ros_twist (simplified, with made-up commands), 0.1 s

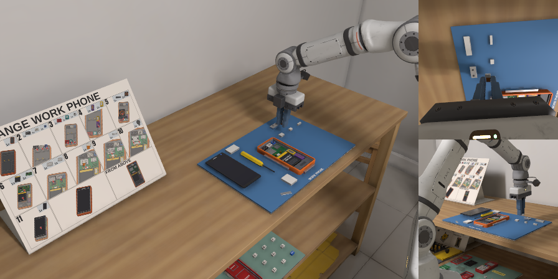R 627 -160 52, 1 -1 -100, -96 28 -1, 12. Camera 306 948 775, 39 -72 -58, -88 -47 0

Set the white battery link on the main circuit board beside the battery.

twist: {linear: {x: -0.042, y: 0.122, z: -0.001}, angular: {x: -0.02, y: -0.02, z: 1.53}}
gripper: {position: 0.010}
